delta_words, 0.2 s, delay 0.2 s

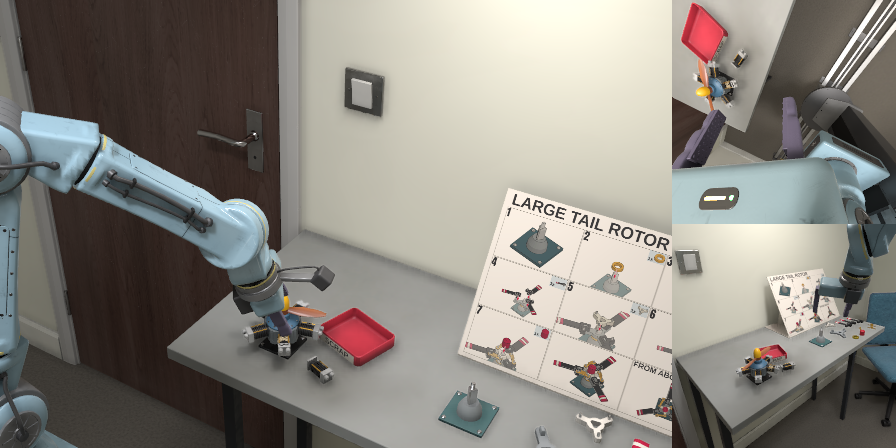R -59 831 1008, 33 93 14, 11 11 -99, 72. Camera 1092, 1 54 84, 100 -2 0

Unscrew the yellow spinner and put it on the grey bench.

R left 4 down 23 away 56 tipaway 4 tipright 4
